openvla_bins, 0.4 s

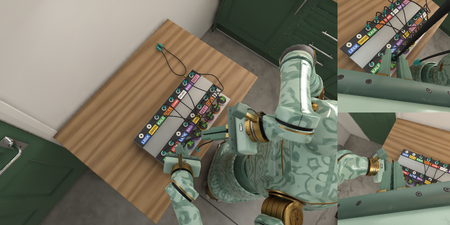R 102 60 577, -73 19 65, 4 -95 32, 3. L 48 124 774, 6 -44 90, 99 13 0, 12. Base. Camera 1030, 5 -32 -95

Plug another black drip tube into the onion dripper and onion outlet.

128 128 129 128 128 128 9 128 127 125 128 128 128 0 128 128 128
